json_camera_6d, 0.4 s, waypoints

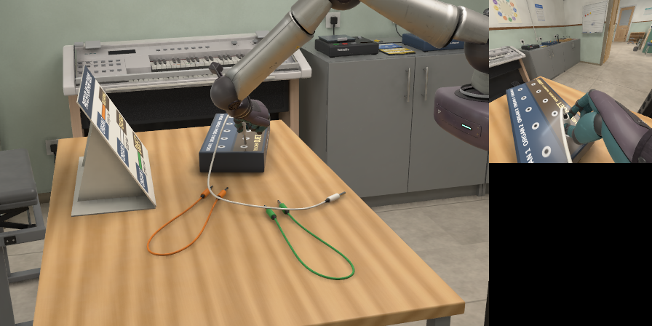R -1 -92 1750, -26 52 81, 86 -26 44, 0, tips 15 37 124, 17 60 125, 7 45 63, -10 43 56, -22 42 51. Base. Camera 615, -3 -94 -34
{"arm": {"position": [-0.001, -0.092, 1.750], "rotation": [-0.436, -0.814, 0.385, 0.862, -0.255, 0.437], "gripper": 0.000, "thumb": [0.015, 0.037, 0.124], "index": [0.017, 0.060, 0.125], "middle": [0.007, 0.045, 0.063], "ring": [-0.010, 0.043, 0.056], "little": [-0.022, 0.042, 0.051]}, "base": [0.000, 0.000, 0.000]}

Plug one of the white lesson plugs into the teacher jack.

{"arm": {"position": [-0.001, -0.084, 1.753], "rotation": [-0.435, -0.823, 0.365, 0.861, -0.262, 0.435], "gripper": 0.000, "thumb": [0.018, 0.053, 0.118], "index": [0.019, 0.044, 0.119], "middle": [0.007, 0.044, 0.063], "ring": [-0.010, 0.043, 0.056], "little": [-0.021, 0.042, 0.051]}, "base": [0.000, 0.000, 0.000]}
